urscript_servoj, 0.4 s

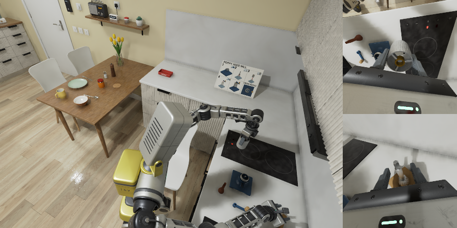R joints 67 -1 -58 35 -148 28 22, 757 -1 72, 83 31 -47, 35 -94 0, 55. L joints 108 40 -90 59 -84 106 162, 546 324 240, 0 0 -100, 61 79 0, 57. Torso joints 440. Base. Camera 143 -414 1058, -6 74 -68, 99 13 6
servoj([1.1775, -0.0258, -1.0048, 0.6112, -2.5863, 0.4888, 0.3787]) # right
rq_move(128) # right
servoj([1.8772, 0.6964, -1.5750, 1.0230, -1.4660, 1.8585, 2.8221]) # left
rq_move(122) # left
set_torso([0.440])
set_base([0.000, 0.000, 0.0000])

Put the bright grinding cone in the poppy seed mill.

servoj([1.1780, -0.0277, -1.0052, 0.6064, -2.5868, 0.4865, 0.3779]) # right
rq_move(220) # right
servoj([1.8781, 0.6962, -1.5746, 1.0228, -1.4658, 1.8596, 2.8223]) # left
rq_move(146) # left
